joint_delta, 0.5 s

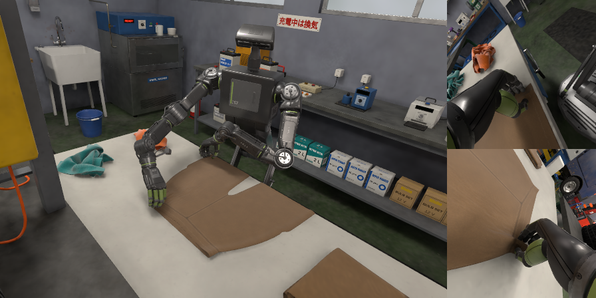R joints 65 8 -46 31 73 -59 -67, 675 -102 816, 16 -5 -99, 36 93 1, 21, tips 16 35 121, 21 68 124, 4 73 124, -12 73 122, -28 75 109. L joints 37 14 -71 116 55 -76 -19, 236 -95 815, 0 1 -100, 25 97 1, 20, tips 17 -35 121, 20 -68 124, 4 -72 124, -12 -72 122, -28 -75 109. Torso joints 408. Base. Camera 1361 496 1549, -80 -37 -47, -46 89 8

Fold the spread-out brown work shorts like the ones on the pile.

R504489498480497504494481t500506499i500491499m500492500r500494500l500493500 L498508500500502501495483t500495500i500508499m500508500r500507500l500507500 B500500500
